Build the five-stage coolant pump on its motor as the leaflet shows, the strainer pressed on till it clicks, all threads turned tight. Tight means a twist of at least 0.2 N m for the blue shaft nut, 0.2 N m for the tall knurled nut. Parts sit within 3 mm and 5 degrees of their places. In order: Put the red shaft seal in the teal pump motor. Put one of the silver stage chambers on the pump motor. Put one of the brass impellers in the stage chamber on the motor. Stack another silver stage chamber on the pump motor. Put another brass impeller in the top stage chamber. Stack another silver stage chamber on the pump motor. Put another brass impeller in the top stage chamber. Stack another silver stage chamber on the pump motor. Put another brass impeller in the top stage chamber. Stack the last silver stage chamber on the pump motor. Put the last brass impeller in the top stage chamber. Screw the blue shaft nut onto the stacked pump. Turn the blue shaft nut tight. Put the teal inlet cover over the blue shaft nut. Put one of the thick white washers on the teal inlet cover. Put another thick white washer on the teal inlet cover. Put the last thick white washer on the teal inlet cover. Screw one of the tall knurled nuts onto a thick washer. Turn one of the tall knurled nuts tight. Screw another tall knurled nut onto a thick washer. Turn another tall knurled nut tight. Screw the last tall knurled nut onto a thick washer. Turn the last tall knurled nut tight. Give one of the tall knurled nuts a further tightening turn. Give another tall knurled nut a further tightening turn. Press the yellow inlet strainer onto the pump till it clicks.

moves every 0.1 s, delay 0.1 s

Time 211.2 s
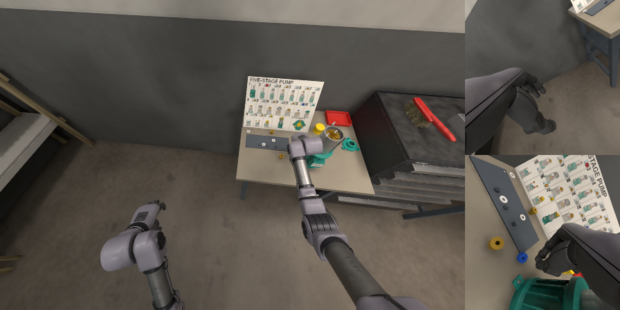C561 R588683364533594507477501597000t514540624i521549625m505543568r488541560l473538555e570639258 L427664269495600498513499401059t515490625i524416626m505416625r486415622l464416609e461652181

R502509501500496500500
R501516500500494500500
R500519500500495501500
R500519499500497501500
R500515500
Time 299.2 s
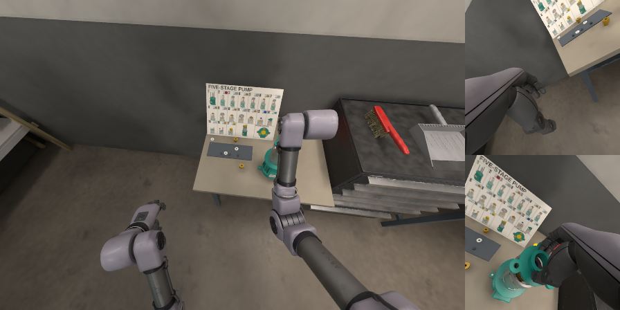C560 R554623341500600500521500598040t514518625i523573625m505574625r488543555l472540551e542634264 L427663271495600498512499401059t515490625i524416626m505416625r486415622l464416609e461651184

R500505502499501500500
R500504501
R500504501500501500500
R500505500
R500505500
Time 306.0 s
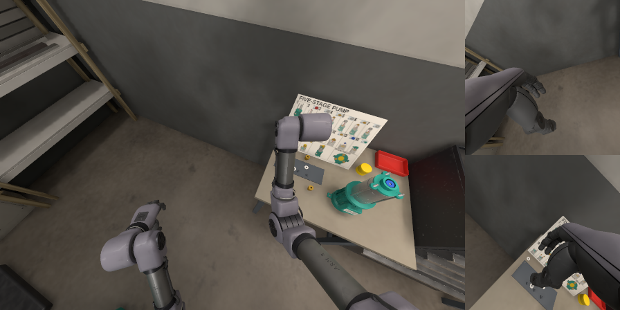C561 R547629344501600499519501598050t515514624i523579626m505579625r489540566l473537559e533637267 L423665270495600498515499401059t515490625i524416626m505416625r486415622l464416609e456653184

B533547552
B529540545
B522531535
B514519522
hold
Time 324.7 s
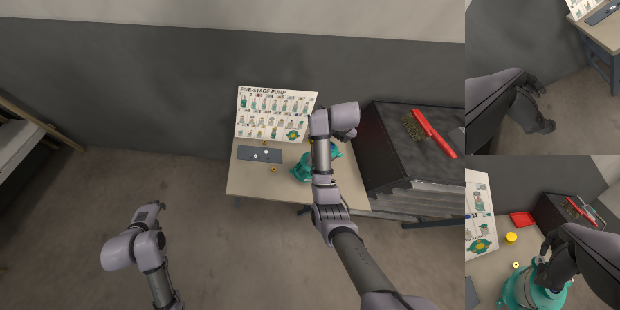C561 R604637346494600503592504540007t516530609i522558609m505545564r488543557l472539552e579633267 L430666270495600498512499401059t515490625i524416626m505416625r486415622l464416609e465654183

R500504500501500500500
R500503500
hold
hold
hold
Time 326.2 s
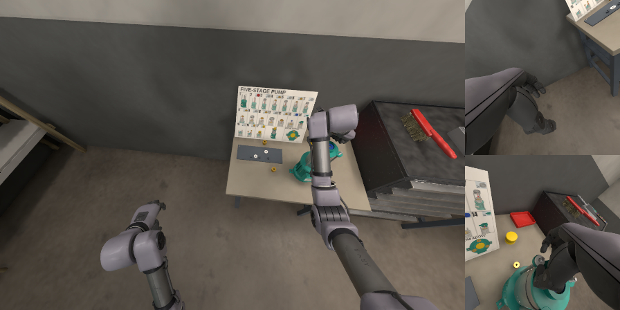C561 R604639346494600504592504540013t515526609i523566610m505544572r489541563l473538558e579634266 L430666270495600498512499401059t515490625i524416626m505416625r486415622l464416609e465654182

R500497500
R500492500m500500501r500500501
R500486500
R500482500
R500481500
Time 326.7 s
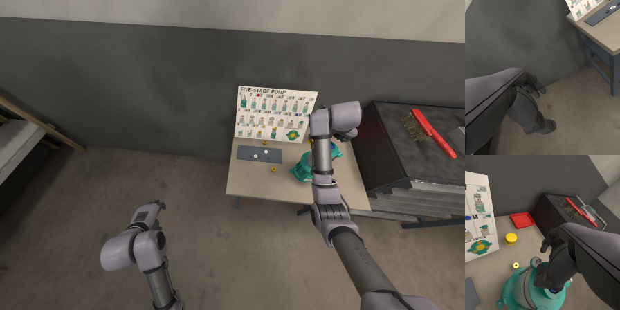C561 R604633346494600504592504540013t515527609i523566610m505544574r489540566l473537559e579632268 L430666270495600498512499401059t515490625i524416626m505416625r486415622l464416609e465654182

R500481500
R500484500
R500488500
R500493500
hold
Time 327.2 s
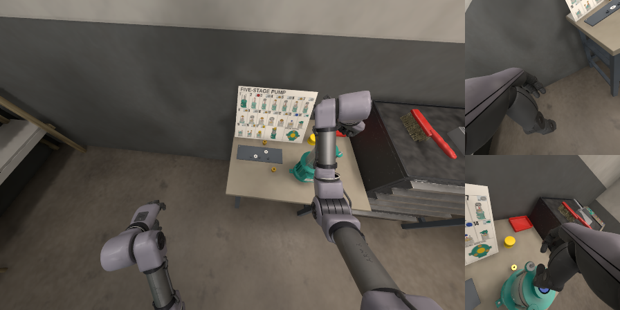C561 R604626346494600504592504540013t515527609i523566610m505544574r489540566l473537559e579629272 L430666270495600498512499401059t515490625i524416626m505416625r486415622l464416609e465654182

hold
hold
R498502502500497500500t500497500i500503500
R495504503500494500500
R491508504499491500500
R489510505500488500500
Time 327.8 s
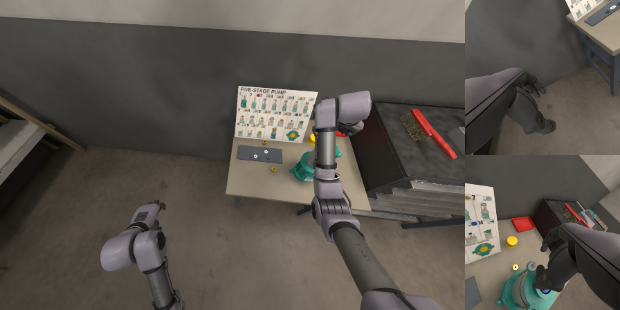C561 R602628347494600503588504547017t515524609i523568610m505544574r489540566l473537559e578629271 L430666270495600498512499401059t515490625i524416626m505416625r486415622l464416609e465654182

R486513507500485499500
R484514508500483499500
R483516509500481500500
R483516509500480500500
R483516508500480499500
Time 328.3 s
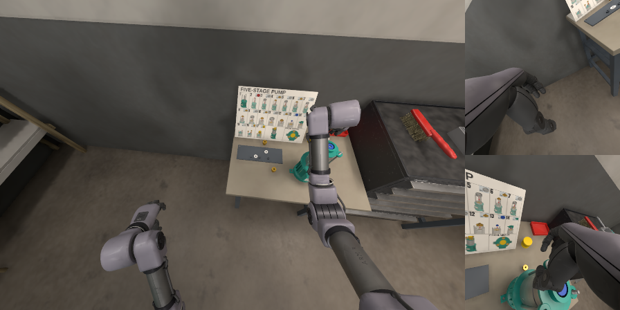C561 R595635351494600501572503569017t515524609i523569610m505544574r489540566l473537559e576633268 L430666270495600498512499401059t515490625i524416626m505416625r486415622l464416609e465654183

R482516508500481499500
R482518509500481500500
R483520509501481500500
R483522509501481500500
R483523508500481500500
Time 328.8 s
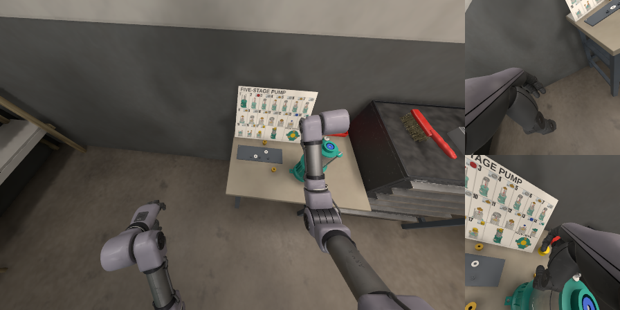C561 R585645356496600499540503592017t515524609i523569610m505544574r489540566l473537559e574637264 L431666270495600498512499401059t515490625i524416626m505416625r486415622l464416609e465654182

R483524508500481499500
R483525509501481499500
R482526509501481500500
R482526508501481500500
R483526508501480500500
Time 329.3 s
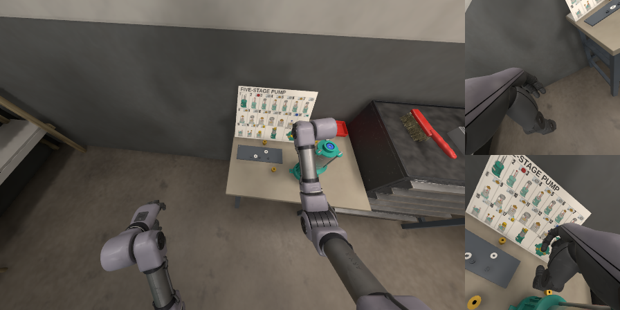C561 R577657360497600498509502600017t515524609i523569610m505544574r489540566l473537559e572638262 L430666270495600498512499401059t515490625i524416626m505416625r486415622l464416609e465654183

R483526508501481500500
R483526509501481500500
R483526509501481500500
R483526509501481499500
R483526508500481499500
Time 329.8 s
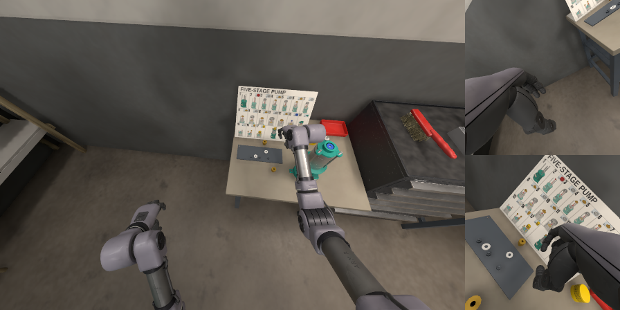C561 R567673365499600499470501596017t515524609i523569610m505544574r489540566l473537559e569637264 L431666270495600498512499401059t515490625i524416626m505416625r486415622l464416609e465654183

R482525508500481500500
R483526509501481500500
R485523508501483500500
R485522507501484500500
R488517506501487500500
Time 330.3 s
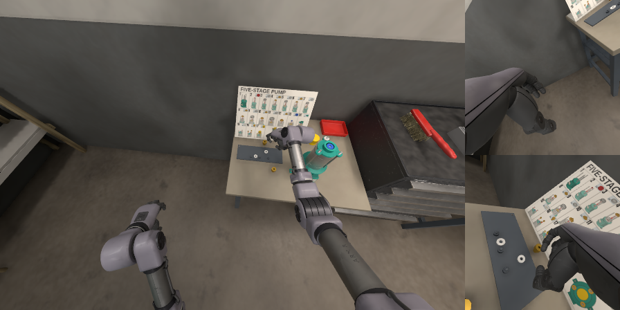C561 R559685369500600499444501583017t515524609i523569610m505544574r489540566l473537559e566632270 L430666270495600498512499401059t515490625i524416626m505416625r486415622l464416609e465654182

R490515504501489500500
R494510503501492500500
R496506502500495500500
R498503501
hold
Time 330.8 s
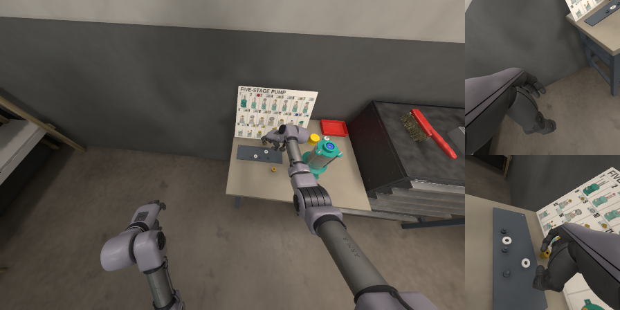C561 R555691371500600500431501573017t515524609i523569610m505544574r489540566l473537559e564625277 L430666270495600498512499401059t515490625i524416626m505416625r486415622l464416609e465654182

R500500500
hold
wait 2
R499505498
R497510497
R495516495
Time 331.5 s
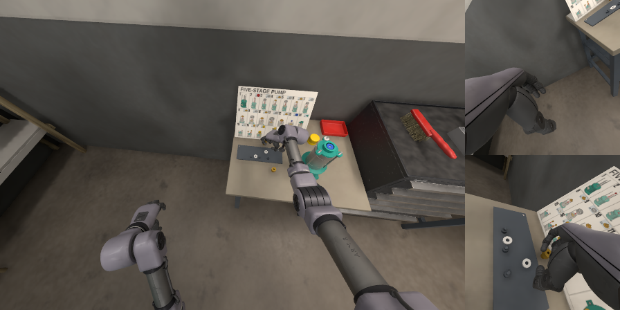C561 R554693370500600500431500573017t515524609i523569610m505544574r489540566l473537559e563625277 L430666270495600498512499401059t515490625i524416626m505416625r486415622l464416609e465654182

R495518495501500500500
R496517497
R498515498
R499511500
R500508500
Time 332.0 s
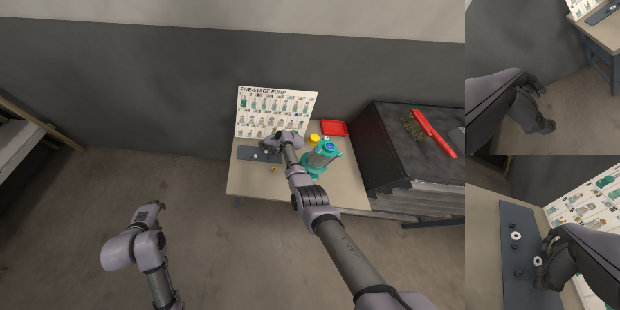C562 R553701369500600500431500573017t515524609i523569610m505544574r489540566l473537559e562624278 L430665270495600498512499401059t515490625i524416626m505416625r486415622l464416609e465654183

R500505499
hold
hold
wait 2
R500501501
R500502501
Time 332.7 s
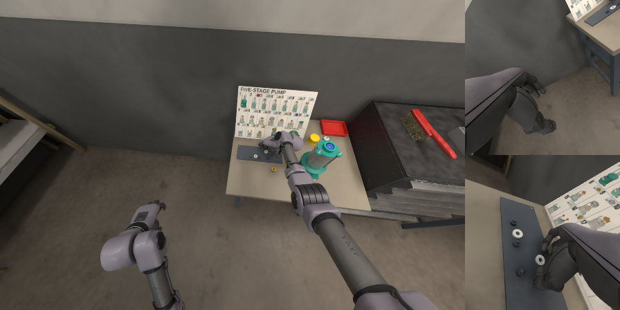C561 R553702369500600500431500573017t515524609i523569610m505544574r489540566l473537559e562623279 L430666270495600498512499401059t515490625i524416626m505416625r486415622l464416609e465654182

hold
R500502499
R500503499
hold
R500501500
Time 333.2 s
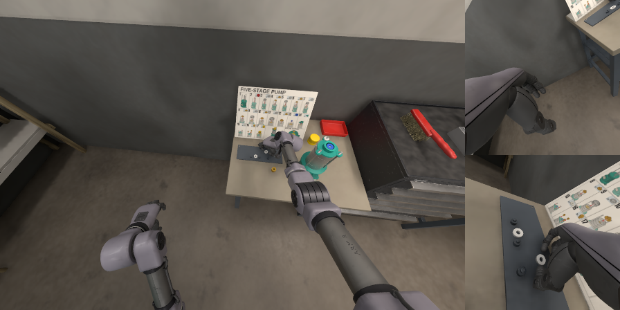C561 R553703369500600500431500573017t515524608i523568610m505544574r489540566l473537559e562622280 L430666270495600498512499401059t515490625i524416626m505416625r486415622l464416609e465654182

R500502500i500501500
Rt500504500i500497500
R500500500t500505500i500495500
hold
R500500499i500495500
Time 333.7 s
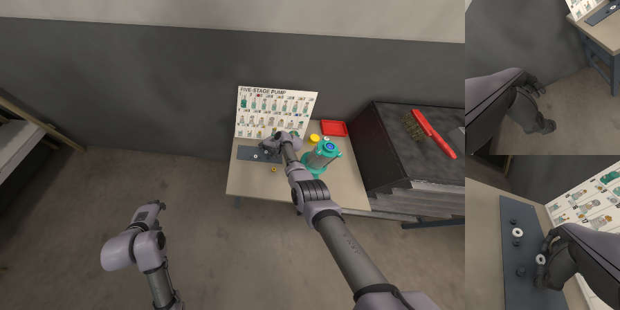C561 R553703369500600501431500573013t516527608i523566609m505544574r489540566l473537559e562621281 L430666270495600498512499401059t515490625i524416626m505416625r486415622l464416609e465654182

Ri500495500
Rt500501500i500495500
Rt500498500i500500501
Rt500501499i500499499m500500499r500500499
Rt501504498i500497498m500500497r500500497l500500498
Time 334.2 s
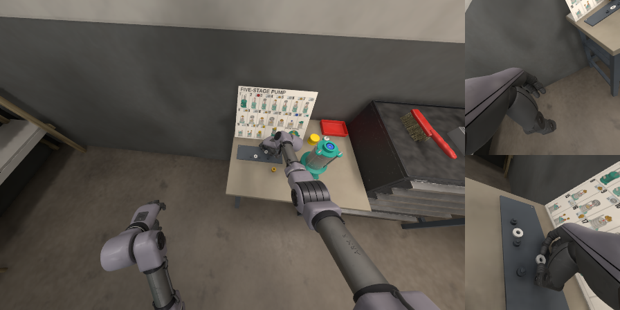C561 R552703369500600501431500573009t515528608i522560610m505544574r489540566l473537559e562621280 L430666270495600498512499401059t515490625i524416626m505416625r486415622l464416609e465654182

Rt501503499
Rt500503500i500496499m500500497r500500497l500500497
Ri500497500m500500497r500500497
Rm500500497l500500498
Ri500497499m500500497r500501498l500501498
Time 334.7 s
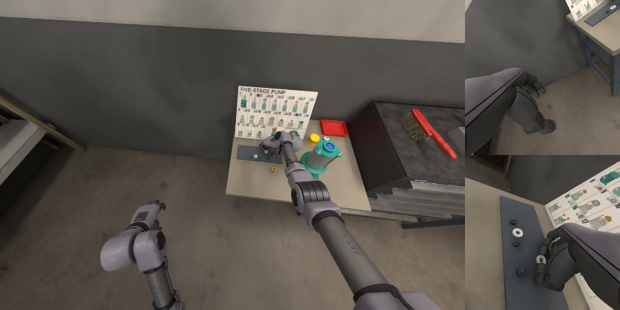C561 R552703369500600501431500573007t515529608i522559609m505544569r489540561l473537556e562621280 L430666270495600498512499401059t515490625i524416626m505416625r486415622l464416609e465654182

R500499499t501504498m500500497r500501498
R500493499r500501498l500501498
R501485499t501505499i500496499m500501498r500501498
R502479498l500501499
R505474496500501500500i500495498l500501499
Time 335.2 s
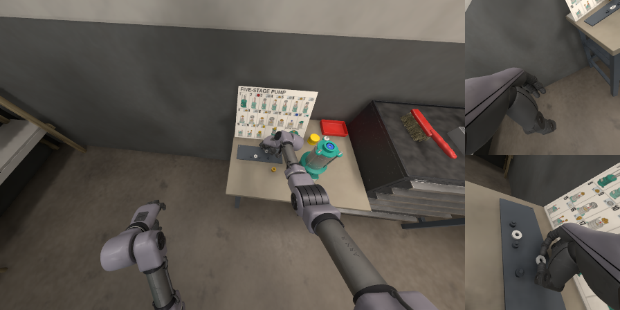C561 R553699369500600501431500573006t515530608i522559610m505545565r488542558l473539553e563627276 L430666270495600498512499401059t515490625i524416626m505416625r486415622l464416609e465654183

R508469492
R512464488500501500500t501505498
R515459485500502500500
R518455483499503501500
R520452481499503501500
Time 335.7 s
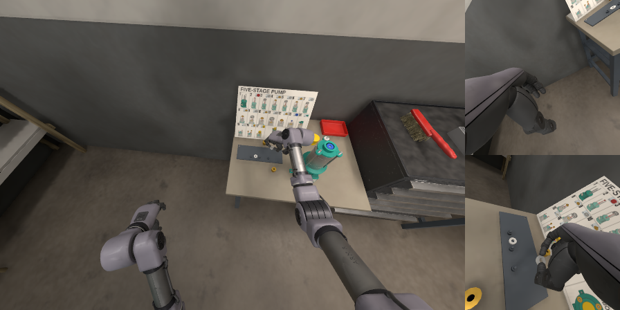C561 R558680363501600501434500575006t515530609i522558610m505545565r488542558l472540552e570636265 L430666270495600498512499401059t515490625i524416626m505416625r486415622l464416609e465654183

R521454480499502500500
R522453479500502500500
R522455479499503501500
R523455479499503501500
R523455480499503500500
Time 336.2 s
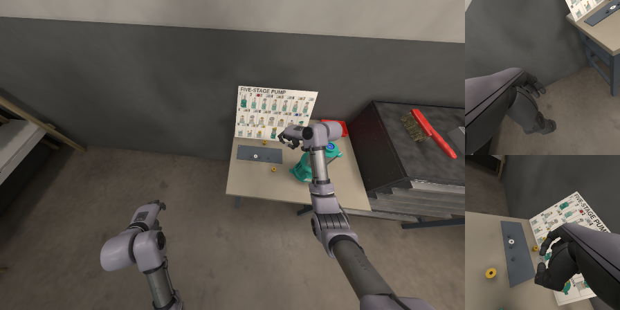C561 R569656352500600501438500578006t515530609i522558610m505545565r488542558l472540552e585637259 L430666270495600498512499401059t515490625i524416626m505416625r486415622l464416609e465654182

R521459481
R519463482499502501500
R516471485499502501500
R516477486500502500500
R518484484500502501500
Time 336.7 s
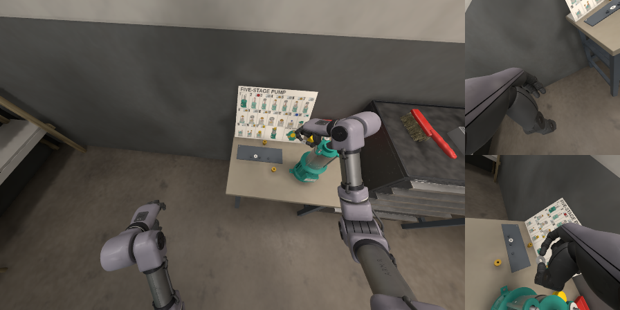C561 R579637342500600500441500581006t515530609i522558610m505545565r488542558l472540552e603631255 L431666270495600498512499401059t515490625i524416626m505416625r486415622l464416609e465654182

R521488481500503501500
R521492480499503500500
R518494482499502500500
R513497486
R509498491500501501500
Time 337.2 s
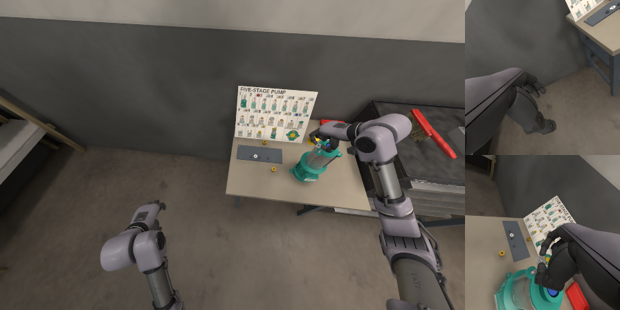C561 R587631333501600500445500583006t515530609i522558610m505545565r488542558l472540552e622618243 L428665270495600498512499401059t515490625i524416626m505416625r486415622l464416609e462653183

hold
hold
hold
hold
hold
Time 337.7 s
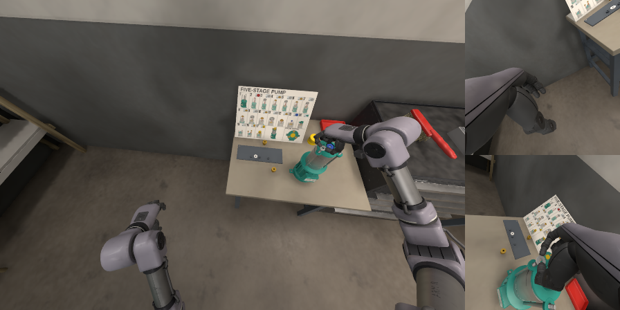C561 R591631331500600500445500584006t515530609i522558610m505545565r488542558l472540552e627616241 L430666270495600498512499401059t515490625i524416626m505416625r486415622l464416609e465654182

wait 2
R500501500
R500503500
R501505500
R500505500
R500505500499500501500
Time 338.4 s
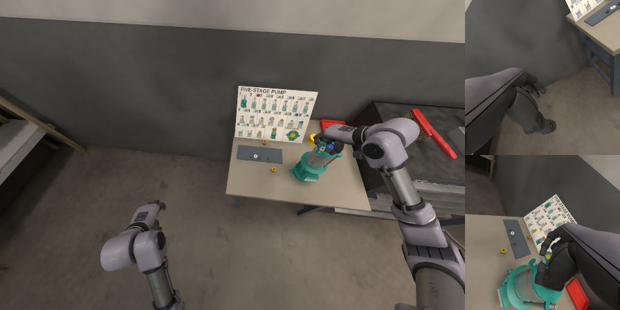C561 R591633331500600500445500584006t515530609i522558610m505545565r488542558l472540552e627617241 L430666270495600498512499401059t515490625i524416626m505416625r486415622l464416609e465654182

R500505500
R501504500500500500500
R500504500
R500504499
R500505500
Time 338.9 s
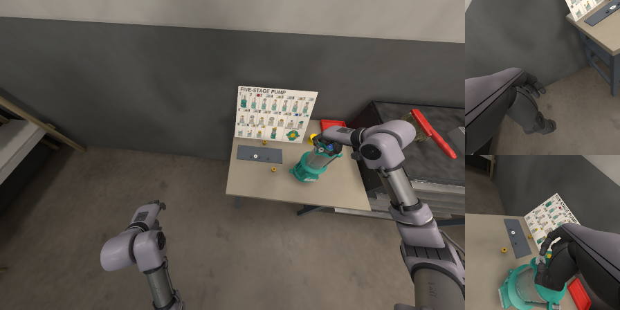C561 R591635331499600499445500584006t515530609i522558610m505545565r488542558l472540552e627618240 L430666270495600498512499401059t515490625i524416626m505416625r486415622l464416609e465654183

R500504500
R500504500
R500504500
R500504500
R500504500
